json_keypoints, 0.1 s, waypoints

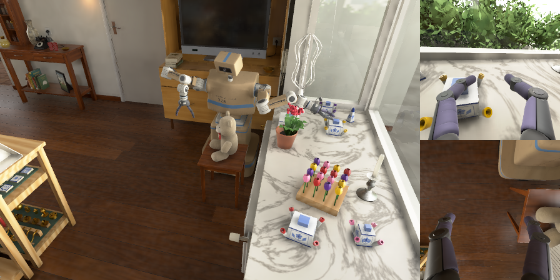R 348 -318 -17, 0 0 -100, 0 100 0, 126, tips 0 -74 146, 0 74 147. L 403 771 149, 24 93 -29, 97 -20 17, 53, tips 0 35 146, 0 -34 147. Base. Camera 2213 475 1110, -79 -25 -56, -28 96 -2
{"right": {"points": [347.9, -318.3, 103.1, 347.7, -391.5, -16.8, 347.5, -245.4, -17.0], "thumb": [0.0, -74.4, 146.1], "index": [0.0, 73.6, 146.7]}, "left": {"points": [374.3, 660.1, 183.4, 438.3, 764.0, 154.7, 368.2, 778.5, 142.6], "thumb": [0.0, 35.3, 146.2], "index": [0.0, -33.9, 146.9]}, "base": [0.0, 0.0, 0.000]}

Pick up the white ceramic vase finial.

{"right": {"points": [348.0, -317.9, 103.6, 347.8, -390.8, -16.5, 347.9, -244.7, -16.4]}, "left": {"points": [364.5, 665.3, 190.3, 420.9, 770.6, 152.2, 349.5, 780.6, 143.3], "thumb": [0.0, 35.0, 146.4], "index": [0.0, -34.2, 147.0]}, "base": [0.0, 0.8, 0.000]}
